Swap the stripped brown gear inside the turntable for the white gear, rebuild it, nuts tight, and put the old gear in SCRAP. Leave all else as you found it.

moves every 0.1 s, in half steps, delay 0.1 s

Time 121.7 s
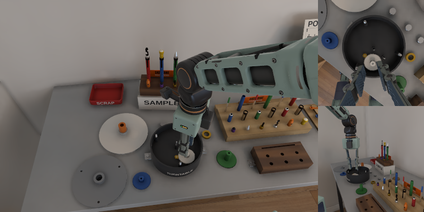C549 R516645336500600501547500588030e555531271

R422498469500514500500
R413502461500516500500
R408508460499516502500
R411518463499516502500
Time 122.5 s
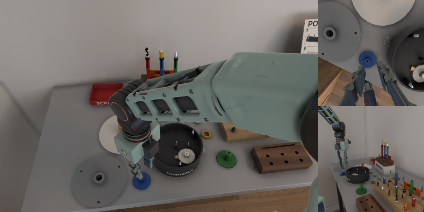C549 R484654323501600500566500575030e539534274

R493522496
R497508500499502502500
hold
R502500501
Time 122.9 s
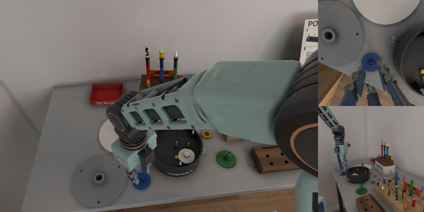C549 R483659322500600500569500573030e534536276

R500502500
R500516500
R502532501
R502538501
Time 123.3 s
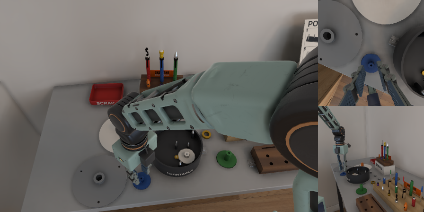C549 R483662322500600500569500573030e533537277

R501532498
R500518500
hold
hold
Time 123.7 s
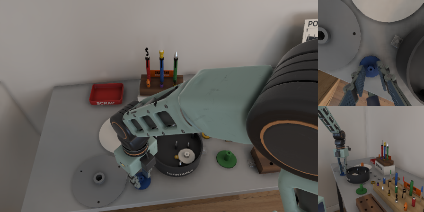C549 R483667322500600500568500573030e530538278

R500500500502500501470
Re496500492
hold
hold
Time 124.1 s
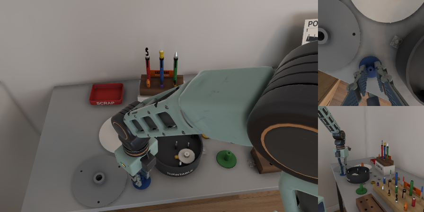C549 R483667322499600500568500573015e530538277

hold
hold
hold
hold
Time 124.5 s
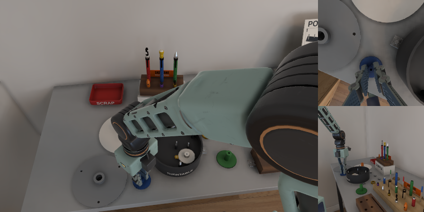C549 R483667322499600500568500573014e530538277

R500474500
R503446503500502500500
R512422507500508500500
R524412515498514499500
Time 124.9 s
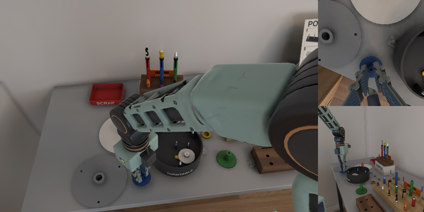C549 R484659322499600500569500572014e533536275

R544420529498518499500
R563440543500520500500
R580468551500520500500
R589490556500520497500
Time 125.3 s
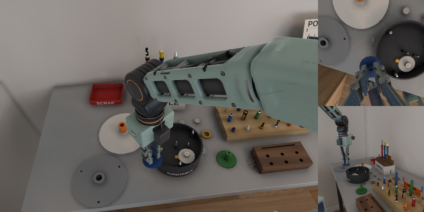C549 R495643330499600500579501562014e546532272

R590500557500518497500
R587502555501518498500
R580506548501516498500
R563516540501514498500
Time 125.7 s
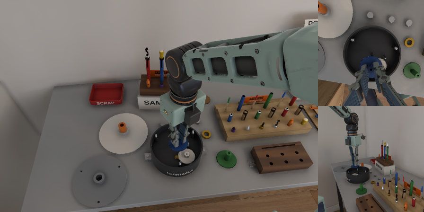C549 R516643342499600500587501549014e552531274

R535530524501512498500
R515538510501510498500
R503526503
R500508500500502500500
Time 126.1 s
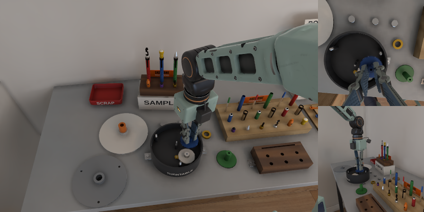C549 R521650346500600500590500543014e549532277

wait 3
R500500500
R500502500
R500506500
R500508500
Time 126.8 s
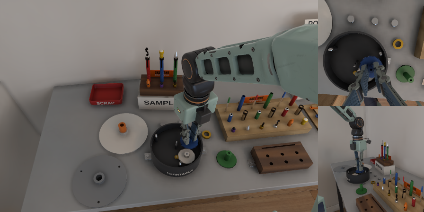C549 R521650346500600500591500542014e548533277

R500508500
R498506499
R498504499
R500504500
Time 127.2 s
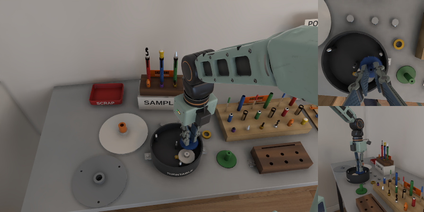C549 R521652346500600500591500542014e548533278

R500508500
R500510500
R500510500
R500508500
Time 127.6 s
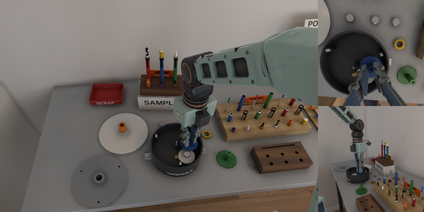C549 R521653346500600500591500542014e547533278

R500508500
R500510500
R500510500
R500510500
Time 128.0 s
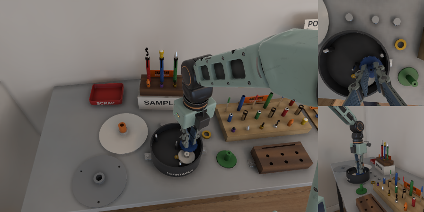C549 R521655346500600500591500542014e546533279

hold
hold
hold
R501500498500500500516
hold
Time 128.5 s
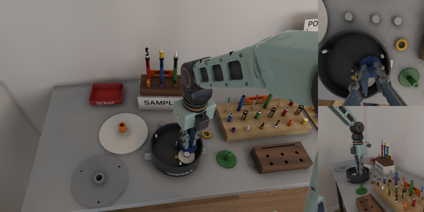C549 R521656346500600500591500542014e545534280

hold
hold
hold
hold
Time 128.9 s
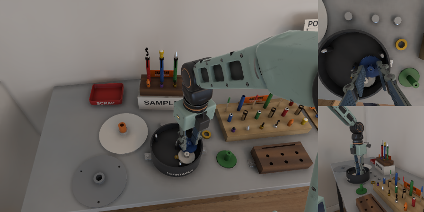C549 R521656345500600500591500542030e545534280

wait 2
R499480502
R502458501
R507446498500498500500
R517450496500494500503
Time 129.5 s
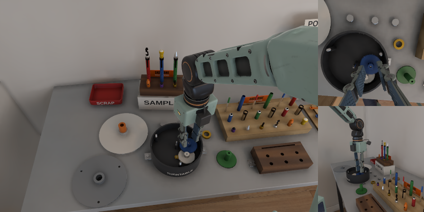C549 R521650346500600500590500543030e548533278

R539466491500486500500
R565486484500480500504
R582500480500476500500
R589510478498472499500
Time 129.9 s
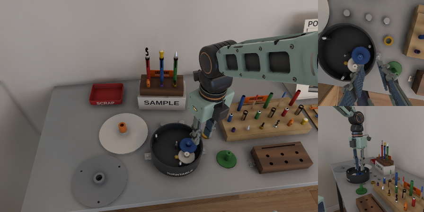C549 R532644343499600500585500553034e557531272

R585526480500470497500
R575538482501472498500
R554538488501480498500
R535532493498486499500
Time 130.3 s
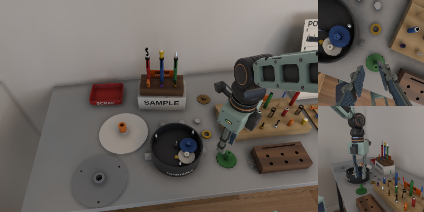C549 R549651338499600501572500569034e565530268

R515518497498492499500
hold
R500500500
hold
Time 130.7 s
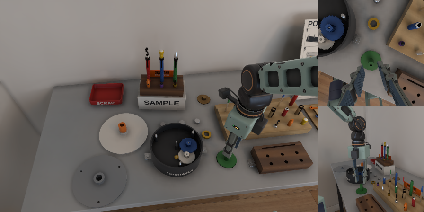C549 R552654338499600500568500573034e564530269

R500504500
R500518500
R500534500
R500538500
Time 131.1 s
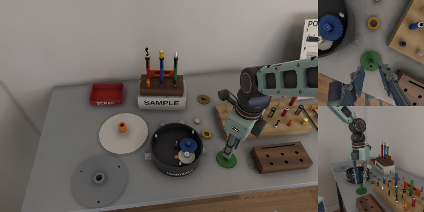C549 R552657338500600500568500573034e562530271

R501536498
R500522500
hold
hold
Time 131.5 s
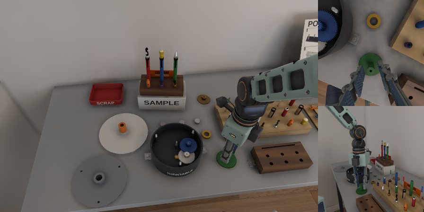C549 R552663338500600500568500573034e557531276

R500500500500500500474
hold
hold
hold
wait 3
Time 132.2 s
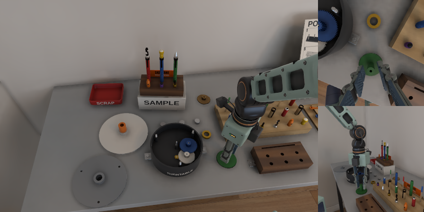C549 R552663338500600500568500573028e557531276

hold
hold
hold
hold
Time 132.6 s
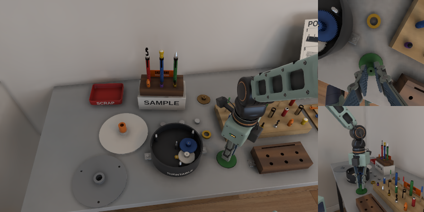C549 R552663338500600500568500573017e557531276

hold
R498472499
R492444501
R476422504
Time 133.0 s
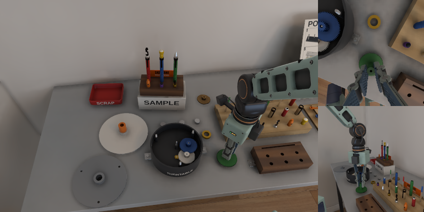C549 R552659338500600500568500573017e559531274

R457414508
R433420512500502500500
R415442515
R401470516
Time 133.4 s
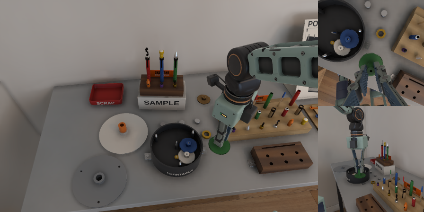C549 R538640340500600501569499572017e565530267

R392490517499502502500
R395500517
R406504516
R434514510502502501500
